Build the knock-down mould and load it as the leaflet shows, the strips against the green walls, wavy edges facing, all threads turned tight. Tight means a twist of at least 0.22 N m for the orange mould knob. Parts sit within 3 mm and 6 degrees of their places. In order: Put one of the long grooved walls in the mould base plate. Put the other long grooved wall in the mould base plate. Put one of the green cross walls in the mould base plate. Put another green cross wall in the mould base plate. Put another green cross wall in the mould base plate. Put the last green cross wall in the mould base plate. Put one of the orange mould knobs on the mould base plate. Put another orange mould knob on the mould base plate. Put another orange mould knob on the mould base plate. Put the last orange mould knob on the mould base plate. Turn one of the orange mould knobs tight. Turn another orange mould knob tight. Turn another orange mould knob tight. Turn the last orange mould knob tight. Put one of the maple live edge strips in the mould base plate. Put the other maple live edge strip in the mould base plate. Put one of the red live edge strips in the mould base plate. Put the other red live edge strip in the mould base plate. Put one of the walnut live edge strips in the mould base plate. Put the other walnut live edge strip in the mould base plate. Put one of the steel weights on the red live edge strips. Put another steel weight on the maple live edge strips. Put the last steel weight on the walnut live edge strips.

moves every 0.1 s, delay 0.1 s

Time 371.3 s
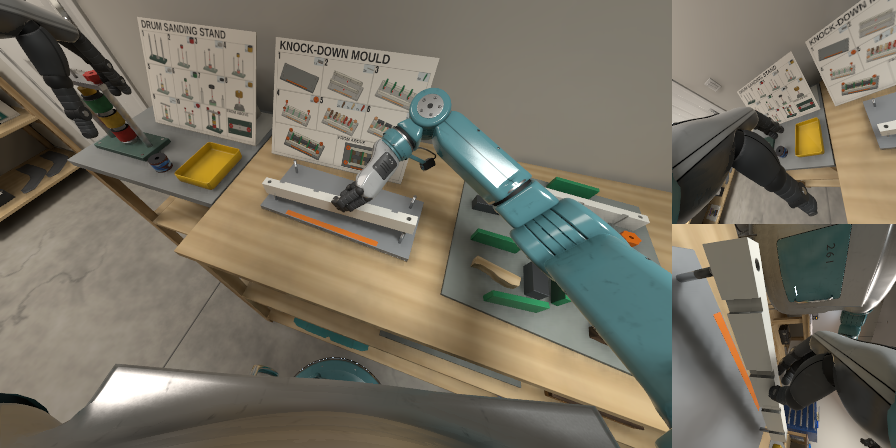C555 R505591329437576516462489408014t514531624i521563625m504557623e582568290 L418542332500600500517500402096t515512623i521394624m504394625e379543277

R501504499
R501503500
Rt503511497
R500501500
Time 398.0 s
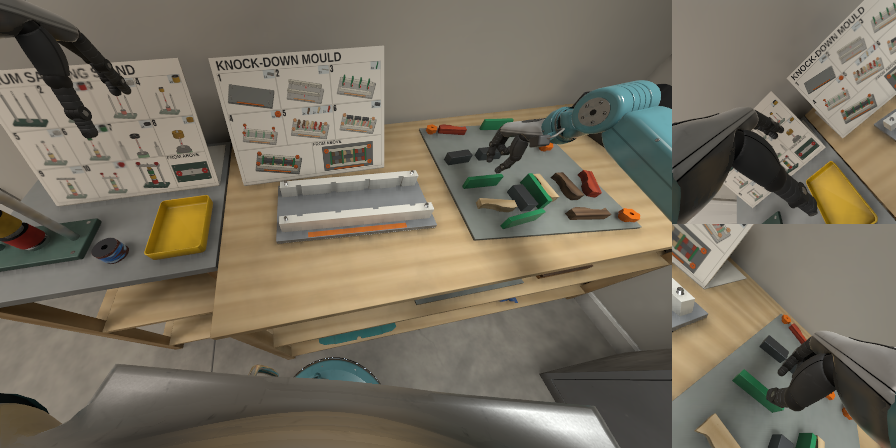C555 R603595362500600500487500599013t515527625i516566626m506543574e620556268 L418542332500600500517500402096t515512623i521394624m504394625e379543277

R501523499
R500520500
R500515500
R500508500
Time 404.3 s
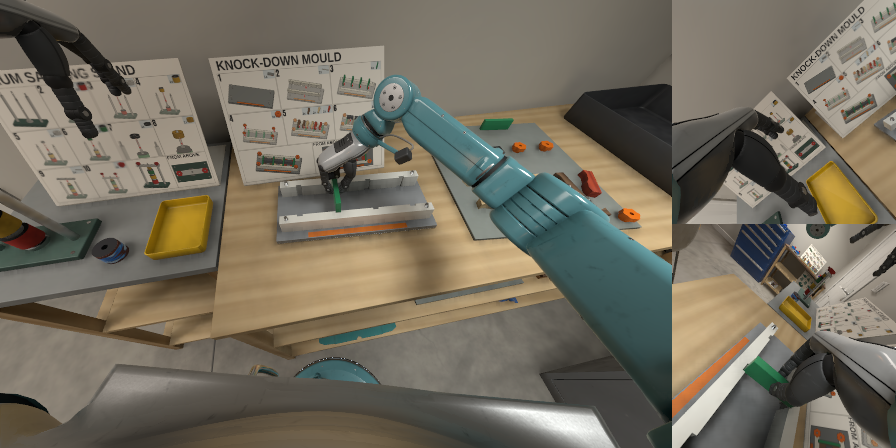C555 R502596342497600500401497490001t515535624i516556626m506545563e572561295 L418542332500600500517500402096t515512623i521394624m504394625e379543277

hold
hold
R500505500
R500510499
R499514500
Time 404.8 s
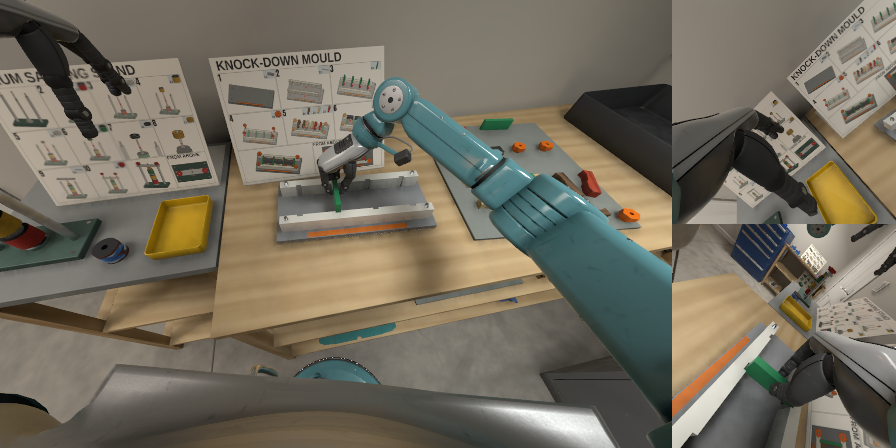C555 R502598342497600500401497490001t515535624i516556626m506545563e572562295 L418542332500600500517500402096t515512623i521394624m504394625e379543277

R500514500
R500512500
R500508500
R500504500
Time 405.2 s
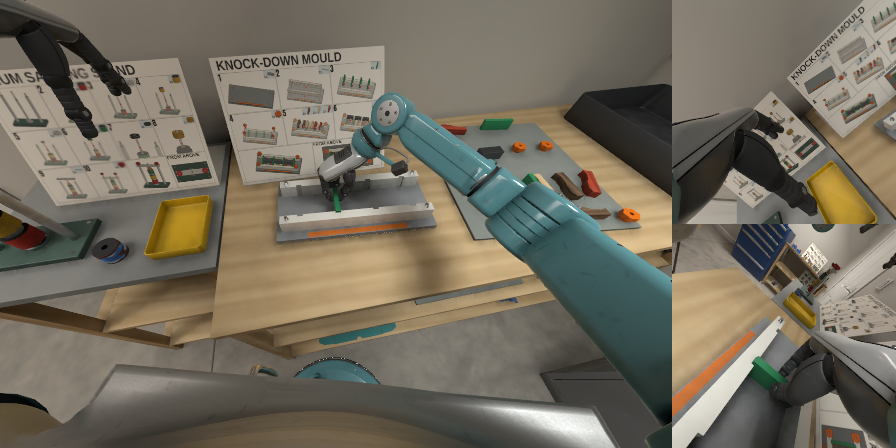C555 R502603342497600500401497490001t515535624i516556626m506545563e572564294 L418542332500600500517500402096t515512623i521394624m504394625e379543277

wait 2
Rt501507498i501493498
R500500500t500499500i500499500
Ri500501500
Rt500498500i500501500
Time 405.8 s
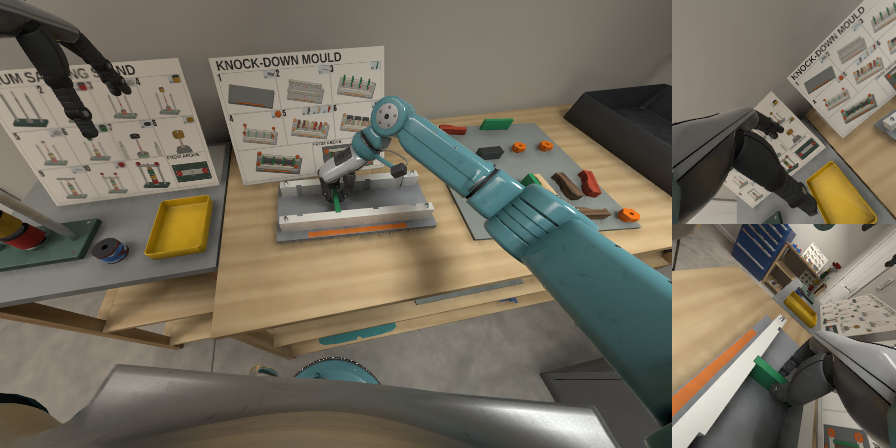C555 R502604342497600500401497490002t515534624i516557626m506545563e572565294 L418542332500600500517500402096t515512623i521394624m504394625e379543277

R500500500t500498500i500502500
R500499500t500497500i499503500
R500494500t500494500i499508499m500499504
R500488500t500497500i499506499
R500485500m500499508
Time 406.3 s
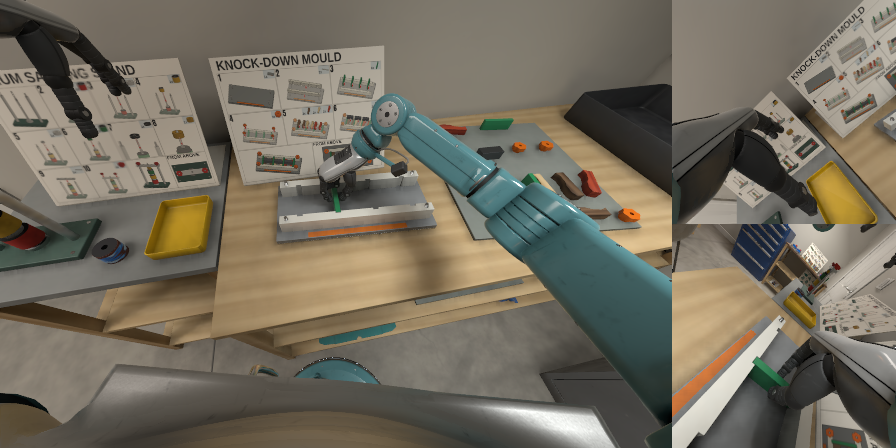C555 R501603342497600500401497490010t515529624i515563625m506544565e572564294 L418542332500600500517500402096t515512623i521394624m504394625e379543277

R501485500
R508486498500501499500m500501504e510492502
R517487496m500500502e519494499
R529490494500502500500m500500502e528499494
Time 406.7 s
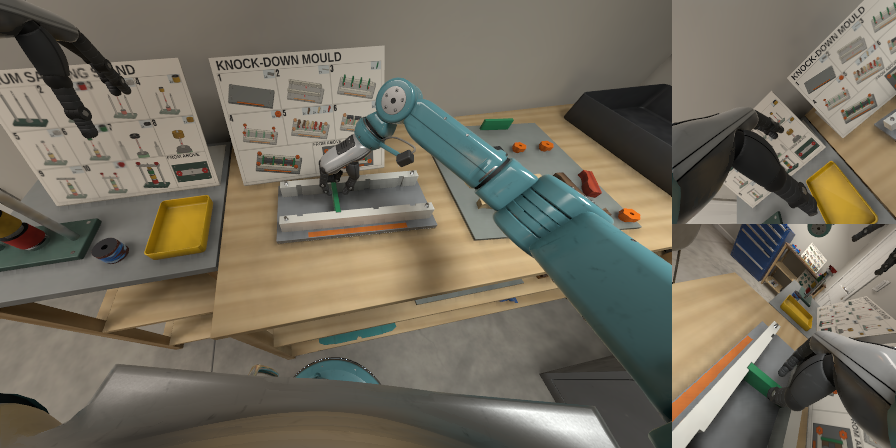C555 R504596341498600501400498491011t515528624i515566625m507544571e574561295 L418542332500600500517500402096t515512623i521394624m504394625e379543277

R539495493500502500500e534503489
R548498491500503500500m500500502e540504484
R554500489499504500500e544504480
R559500488499505500500
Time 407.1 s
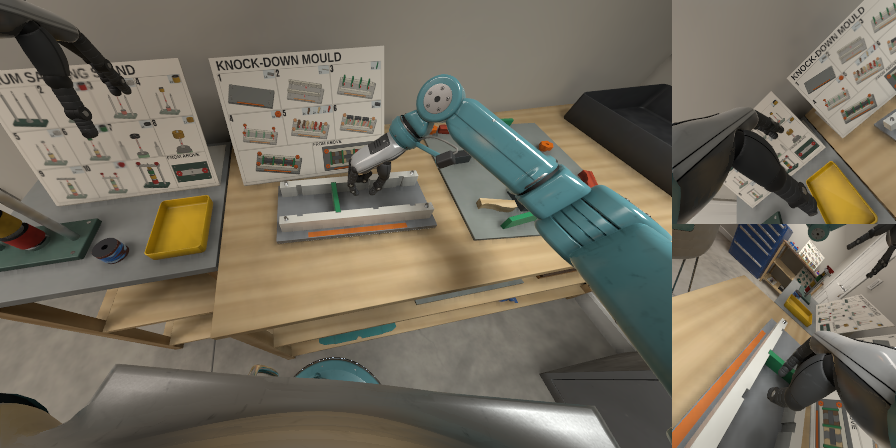C555 R521594338498600501400498495011t515528624i515566625m507543573e588562290 L418542332500600500517500402096t515512623i521394624m504394625e379543277

R563500487499505499500
R564499487500505499500
R564500487499505499500
R564500487499506499500
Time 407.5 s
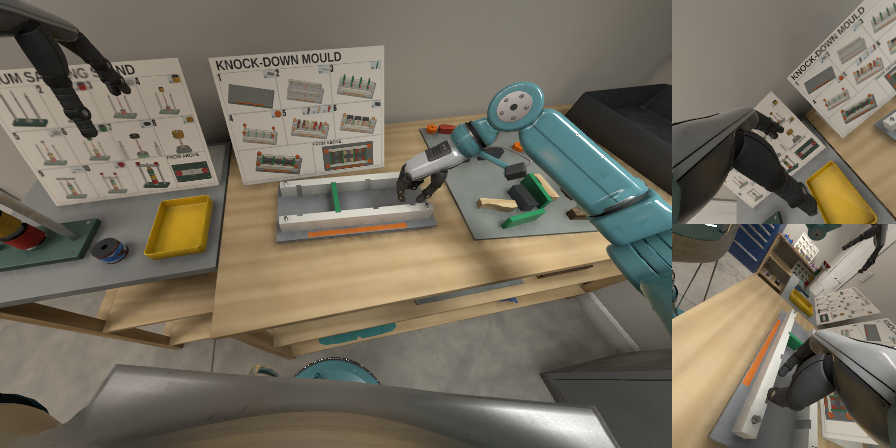C555 R548594332499600501400499502011t515528624i515566625m507543574e607563278 L418541332500600500517500402096t515512623i521394624m504394625e379543277

R564500487499506499500
R564500487500506499500e530487466
R564500487500506500500e527485467
R564500487499506500500
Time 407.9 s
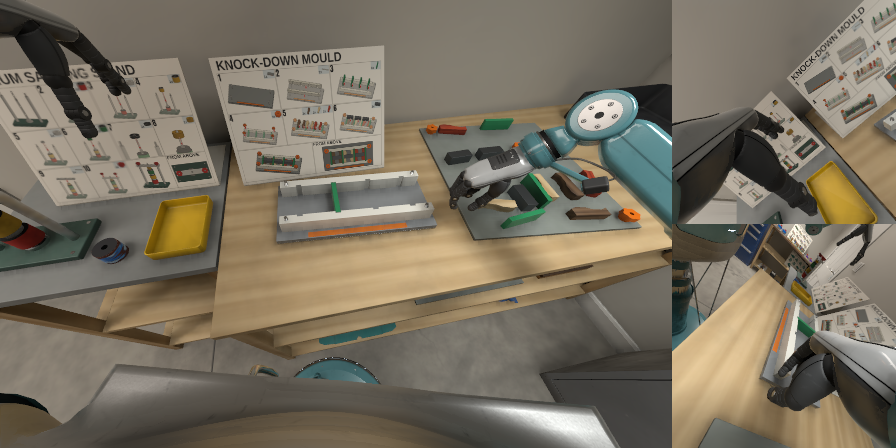C555 R575594326499600501401499511011t515528624i515566625m507543574e622560263 L418542332500600500517500402096t515512623i521394624m504394625e379543277

R564500487499505499500
R563499488500505499500
R562499487500505499500
R557500488499505499500
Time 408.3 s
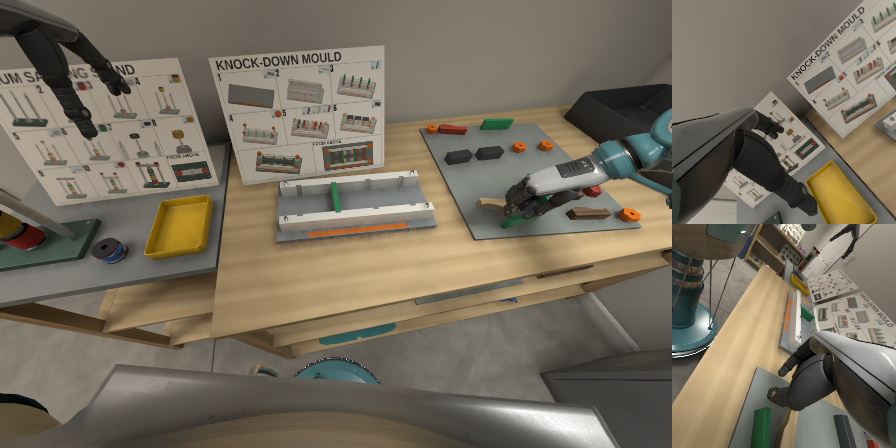C555 R602594321499600501402499519011t515528624i515566625m507543574e630554251 L418541332500600500517500402096t515512623i521394624m504394625e379543277

R551500490499504499500
R543500492
R537500492500502499500
R529500494
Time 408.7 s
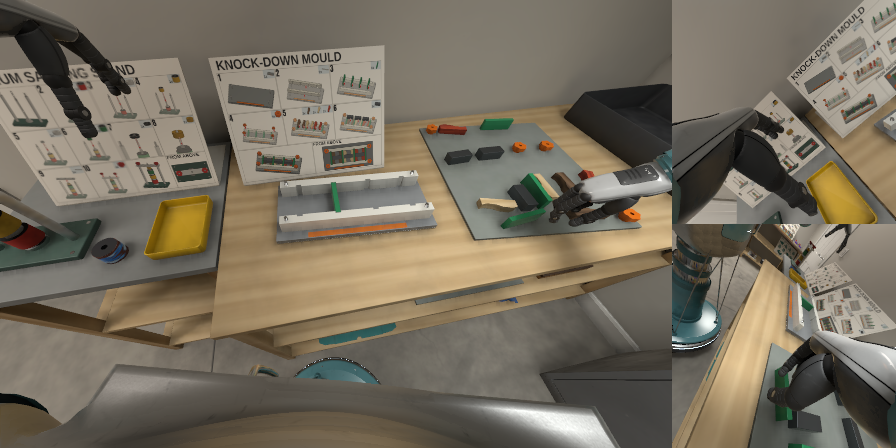C555 R623593316500600500403500524011t515528624i515566625m507543574e632551246 L418541332500600500517500402096t515512623i521394624m504394625e379543277

R521500496500501499500
R511500498
hold
hold
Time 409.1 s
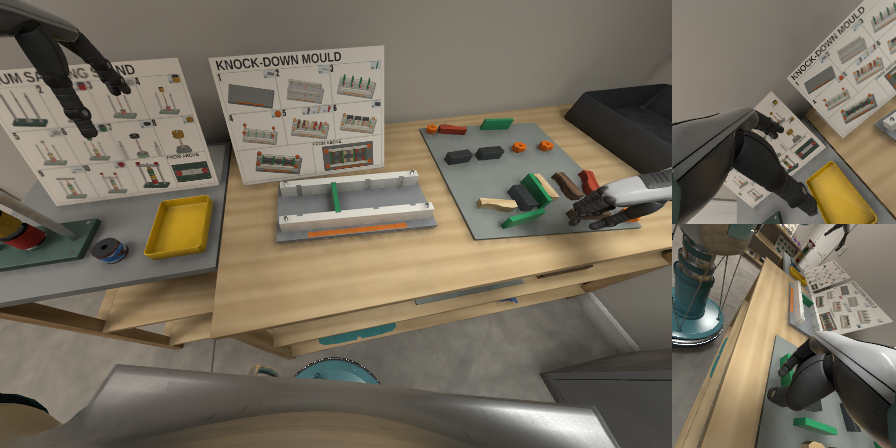C555 R630593315500600501403500525011t515528624i515566625m507543574e632550246 L418541332500600500517500402096t515512623i521394624m504394625e379543277

hold
B500496504
B502484516
B504470531
B506457544
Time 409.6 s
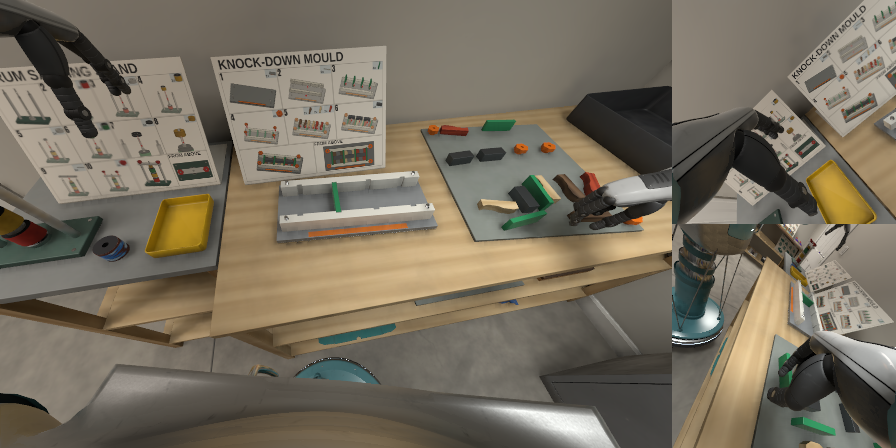C555 R631593315501600501403501525011t515528624i515566625m507543574e633550246 L418542332500600500517500402096t515512623i521394624m504394625e380543277

B508448553
B509445556
B508449553
B506458544
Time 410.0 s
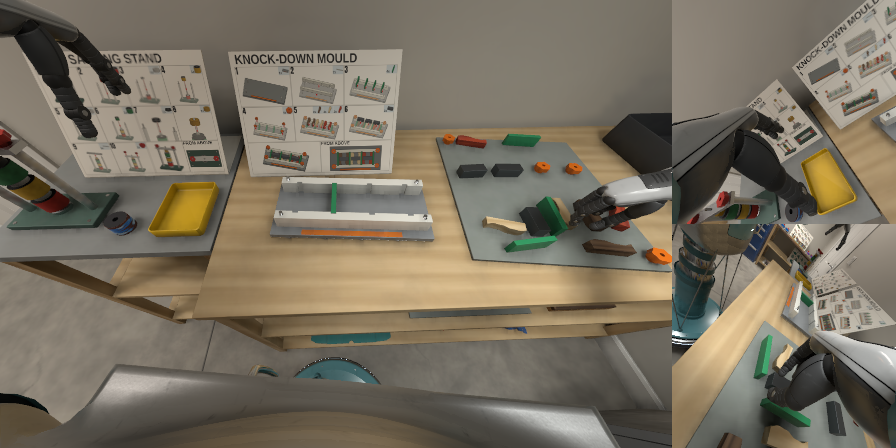C555 R630593315501600500403501525011t515528624i515566625m507543574e632550246 L418541332500600500517500402096t515512623i521394624m504394625e379543277

B504471531
B502486515
hold
hold
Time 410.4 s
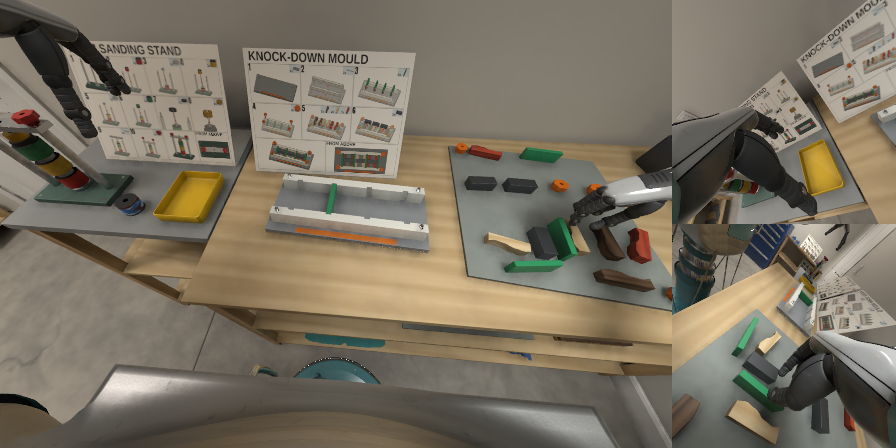C555 R630594315500600500403500525011t515528624i515566625m507543574e632550246 L417541332500600500517500402096t515512623i521394624m504394625e378543277

hold
hold
hold
hold
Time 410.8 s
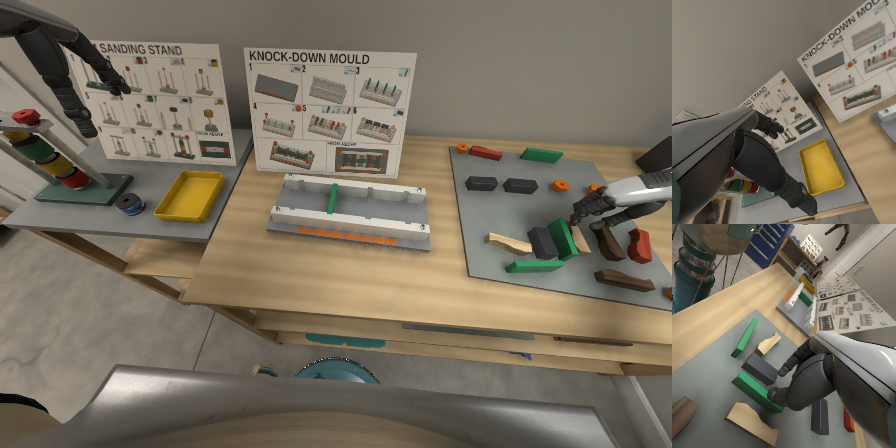C555 R630593315501600500403501525011t515528624i515566625m507543574e632550246 L418541332500600500517500402096t515512623i521394624m504394625e379543277

R502509501t500501500
R504518501t500503500i500498500
R503523501t501507499i501494499m500500498
R502522501t500502500i500499500m499500500
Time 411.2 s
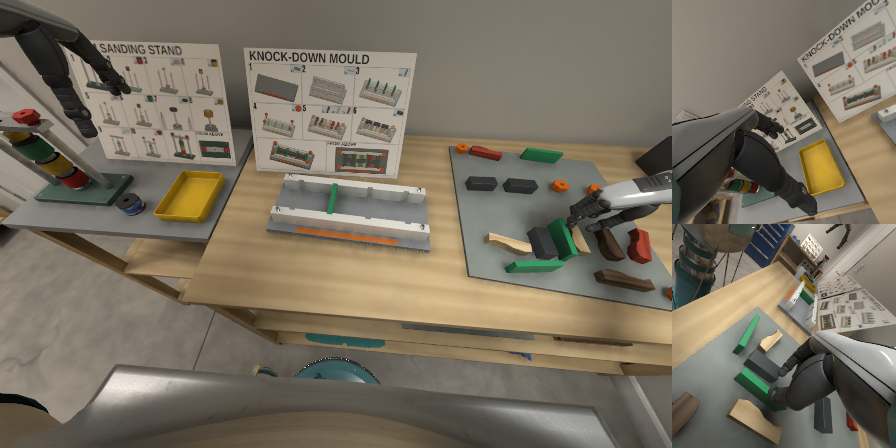C555 R631597315501600500403500525010t515529624i515565625m507543574e632551247 L418541332500600500517500402096t515512623i521394624m504394625e379543277

R501519501499500500500t500498500
R500515500
R501509500500500500500
hold
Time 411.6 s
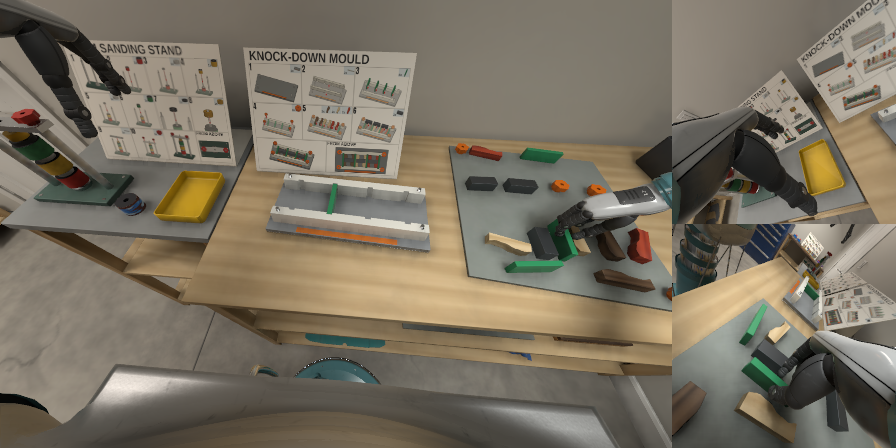C555 R632605315500600499403500525008t515530624i515564625m506543574e631554248 L418541332500600500517500402096t515512623i521394624m504394625e379543277

hold
hold
Rt500505500i500496500
hold
Ri500496500
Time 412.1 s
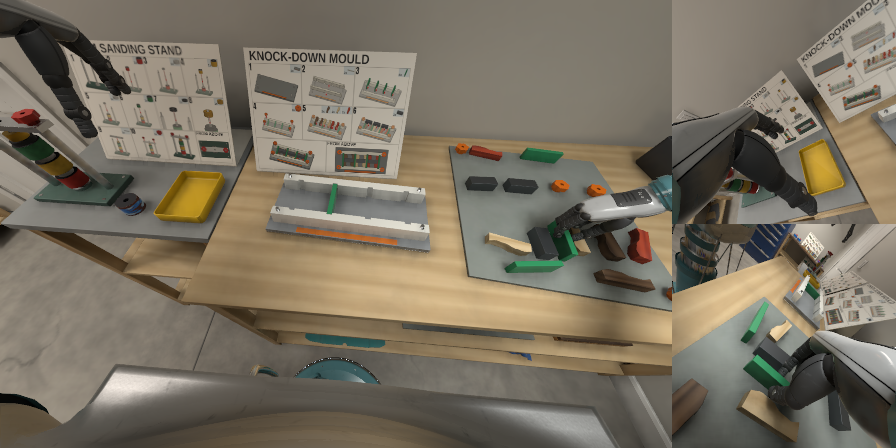C555 R632606315500600500403500525006t515532624i515562625m506543574e630555248 L418541332500600500517500402096t515512623i521394624m504394625e379543277

Rt500504500i501495500
Rt500504500
Rt499500500i500499500
Rt500504498i500495498
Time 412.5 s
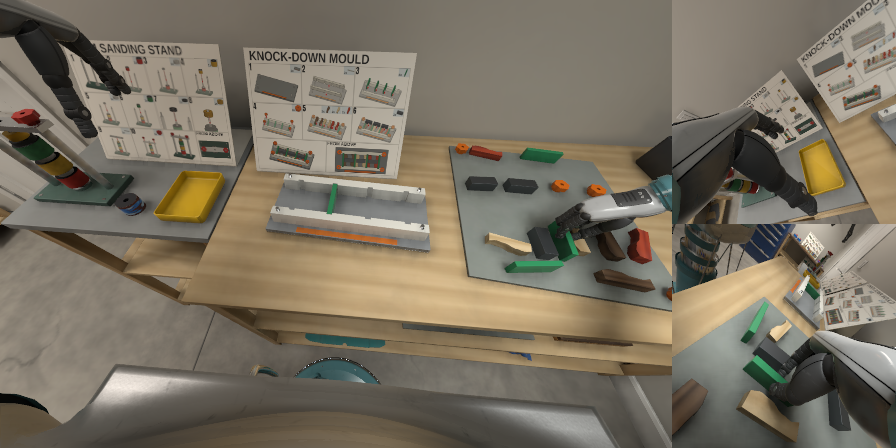C555 R632606315500600500403500525001t515535625i516559626m506543574e631555248 L418541332500600500517500402096t515512623i521394624m504394625e379543277

Rt501509497i501490497m501500497
Rt502513496i502488496
Rm500500497
R499496500t501513496i502488496m500500497
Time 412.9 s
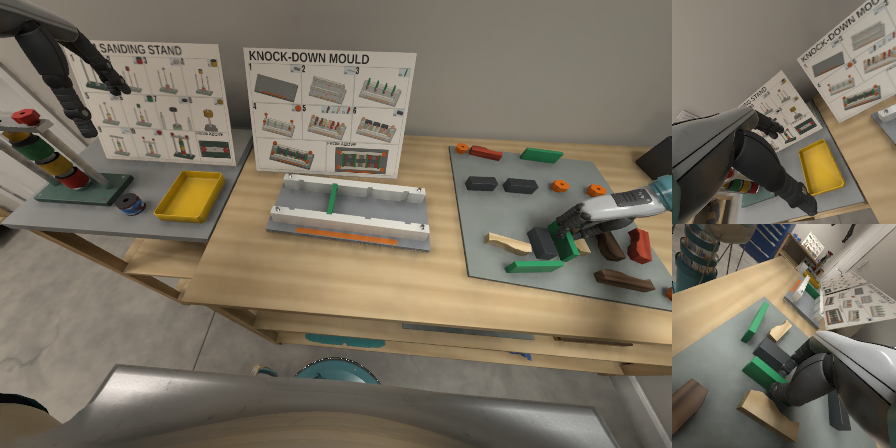C555 R632606315500600500403500525000t515536624i516558625m507543571e631555248 L418541332500600500517500402096t515512623i521394624m504394625e379543277

R499490500m500500497
R500485500m500500497
R501484500m500500497
R500482500
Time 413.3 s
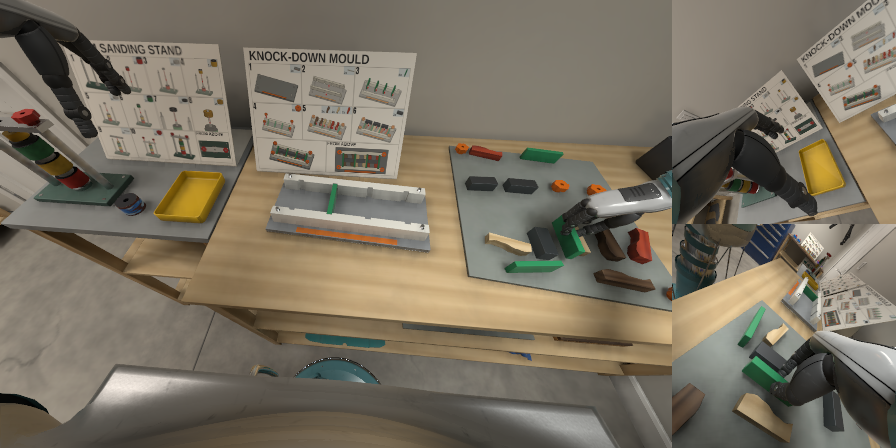C555 R632602315500600500403500525000t515536624i516558626m506544568e631554248 L418541332500600500517500402096t515512623i521394624m504394625e379543277

R497478501t502512496m500500497
R488476503
R476477504
R463483507m500501498
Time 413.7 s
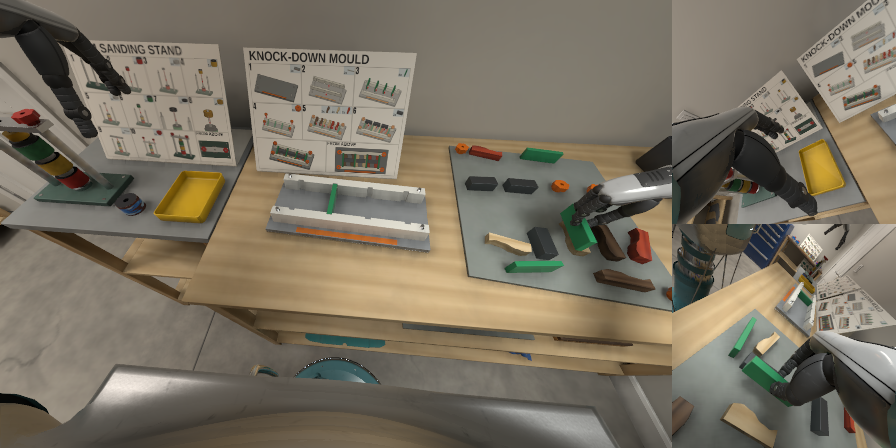C555 R628592316501600500403501525000t515536624i516558625m507544565e632551247 L418541332500600500517500402096t515512623i521394624m504394625e379543277

R451491509500499501500
R442497511e497505506
R437499512500499501500e495506511
R434500512e492509517
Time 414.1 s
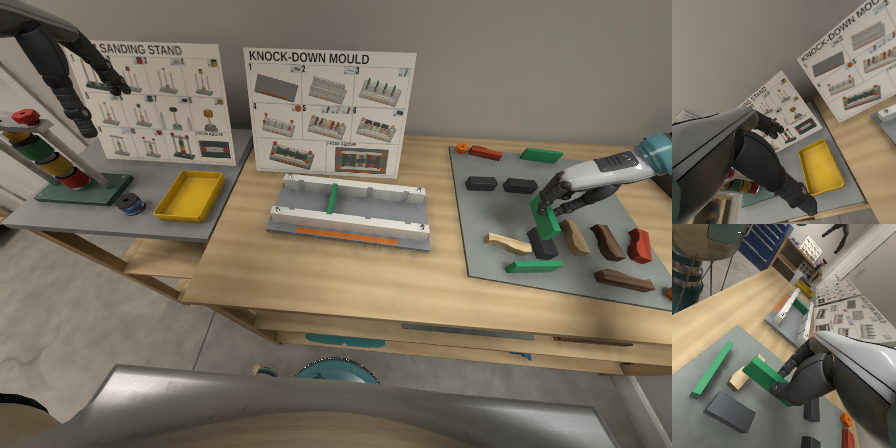C555 R607589320501600500403501524000t515536624i516558626m507545563e631552248 L418541332500600500517500402096t515512623i521394624m504394625e379543277

R434500512500499501500e488511522
R434500512500498501500
R434499513
R433500513501499501500
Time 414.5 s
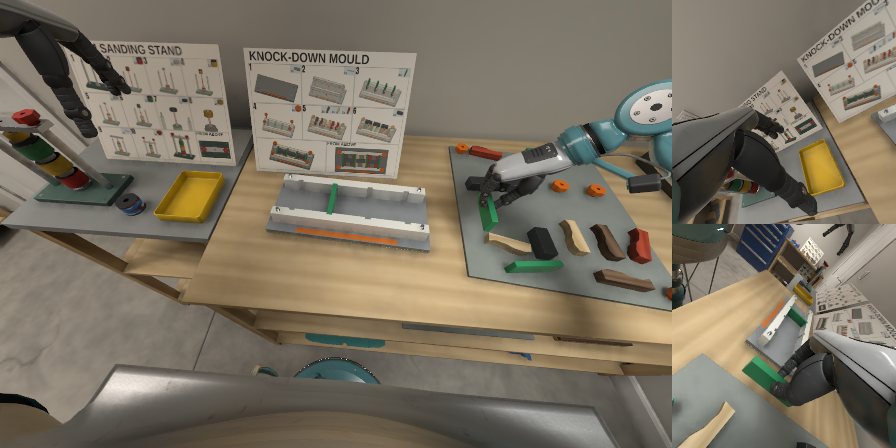C555 R579589325500600499402501522000t515536624i516558626m507545563e626556257 L418542332500600500517500402096t515512623i521394624m504394625e379543277

R434500513501498501500
R434500512
R434499512
R434499512501499500500e464503534
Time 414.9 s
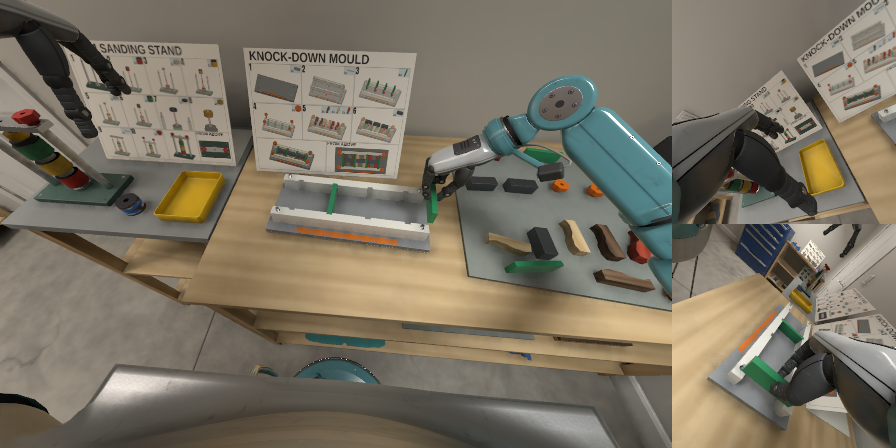C555 R551589331500600500402500520000t515536624i516558626m507545563e615561271 L418542332500600500517500402096t515512623i521394624m504394625e379543277

R434500512500498500500e460500533
R434500512
R434500512501499501500
R435500512501499501500
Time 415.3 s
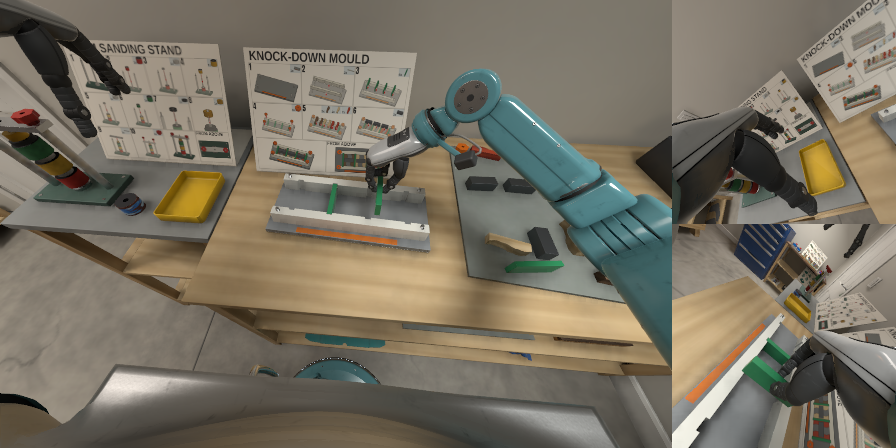C555 R522589336500600499402500518000t515536624i516558626m507545563e597562286 L418541332500600500517500402096t515512623i521394624m504394625e379543277

R435499513
R438500512501499500500
R444500510
R451500509501499501500
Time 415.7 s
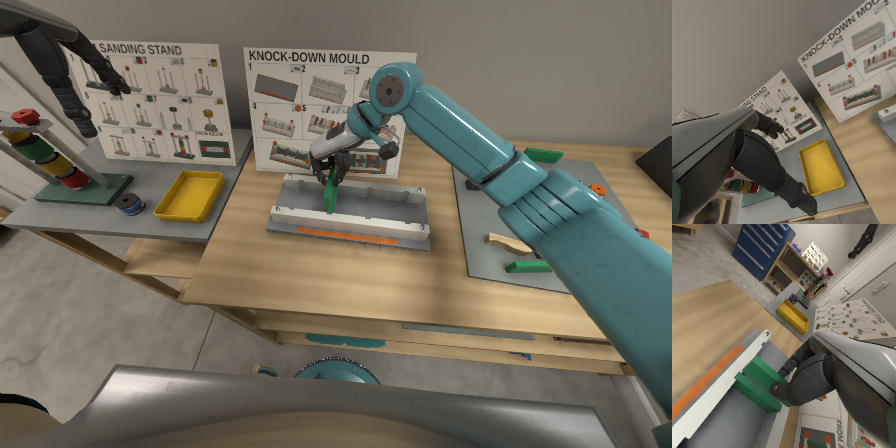C555 R496589341500600500401501517000t515536624i516558626m507545563e575560295 L418541332500600500517500402096t515512623i521394624m504394625e379543277

R459500508e462487506
R468503507e472485504
R479506505500500500500e482487503
R489507503e491492502
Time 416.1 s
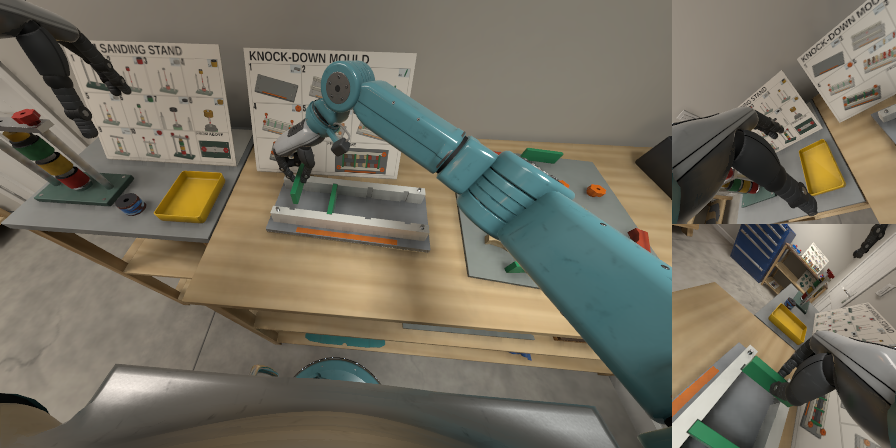C555 R479590344500600500401500516000t515536624i516558626m507545563e558554298 L418542332500600500517500402096t515512623i521394624m504394625e379543277

R496506502e498496501
R499504501e501499500
R500502500e502500500
hold
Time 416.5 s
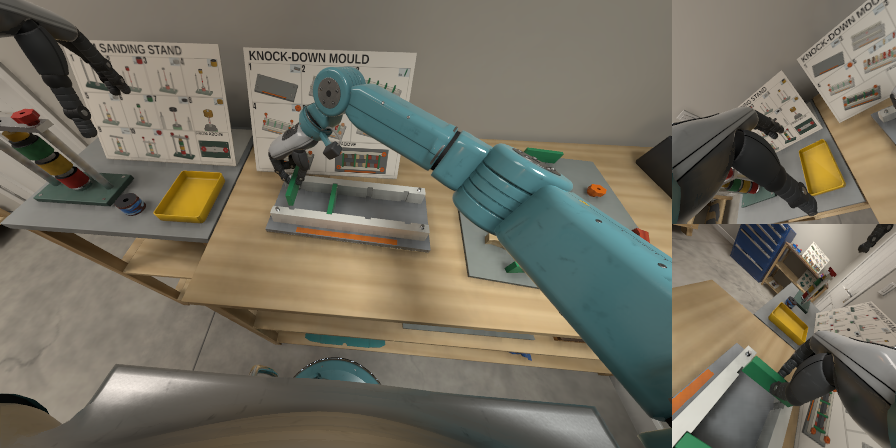C555 R477592345500600500401500516000t515536624i516558626m507545563e556552299 L418541332500600500517500402096t515512623i521394624m504394625e379543277

hold
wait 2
R501502500500500501500
R501503499e506500499
R501504499501501502500e508499500
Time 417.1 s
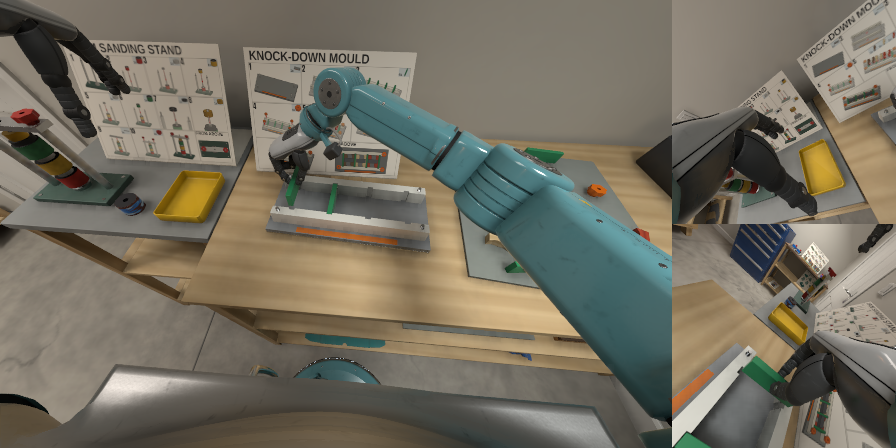C555 R477592345499600500401499516000t515536624i516558626m507545563e556552299 L418541332500600500517500402096t515512623i521394624m504394625e379543277

R501503499501501502500e507499500
R501503499e504501500
R500503500e501501500
R500503500
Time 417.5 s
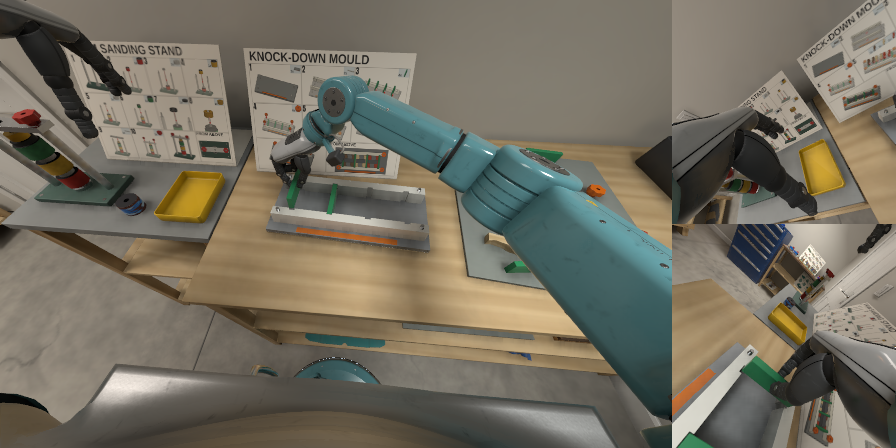C555 R478594345497600501401497517000t515536624i516558626m507545563e559552299 L418542332500600500517500402096t515512623i521394624m504394625e379543277

R500503500
R500504500
R500505500
R500504500
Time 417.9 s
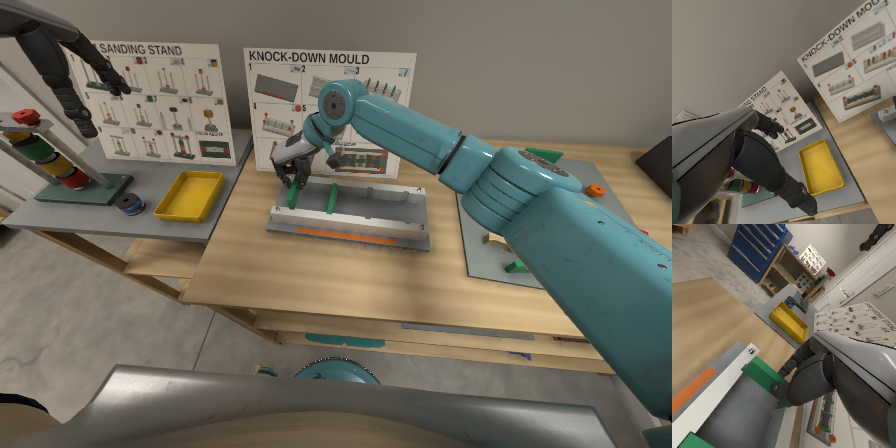C555 R478595345497600501401497517000t515536624i516558626m507545563e559553299 L418541332500600500517500402096t515512623i521394624m504394625e379543277

hold
R500501500
hold
hold
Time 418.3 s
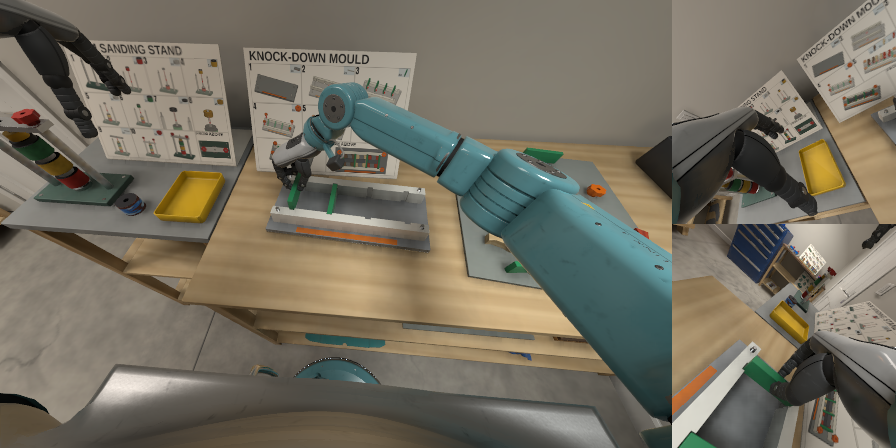C555 R478596345497600501401497517000t515536624i516558626m507545563e559553298 L418542332500600500517500402096t515512623i521394624m504394625e379543277

hold
R500504500499500500500
R500509500
R500513500
R500514500500500501500
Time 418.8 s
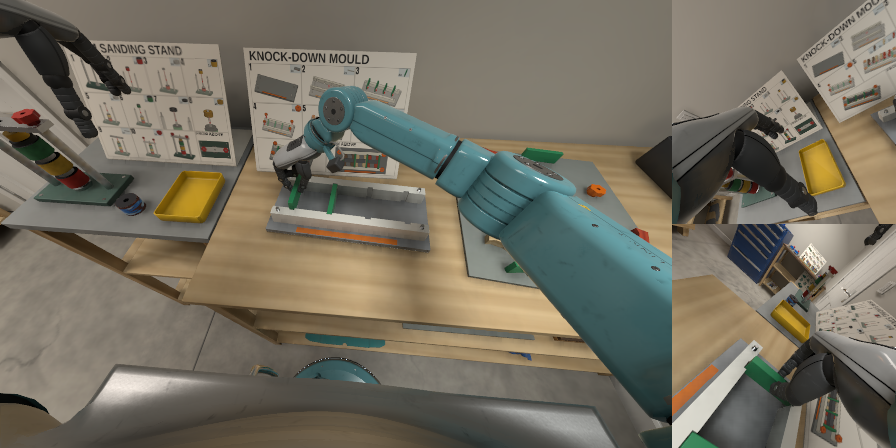C555 R478598345497600500401497517000t515536624i516558626m507545563e558554298 L418542332500600500517500402096t515512623i521394624m504394625e379543277

R500512500
R500509500
hold
R500502500
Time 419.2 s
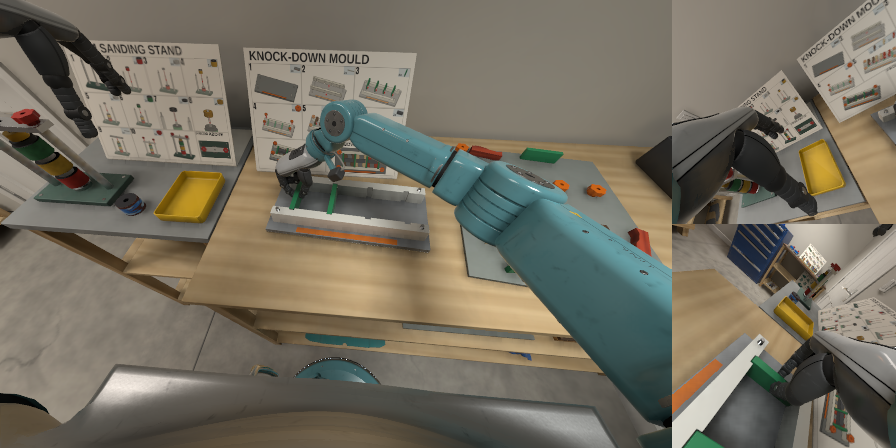C555 R477603345496600500401496517000t515536624i516558626m507545563e558557297 L418542332500600500517500402096t515512623i521394624m504394625e379543277

R500501500
hold
Rt502509497i502490496
Rt501503499i501497499
R500500500t500499500i500501500
Rt500499500
Rt500498500i499502500
Rt500498500i499502500
R500498500t500494500i499506500m500500502
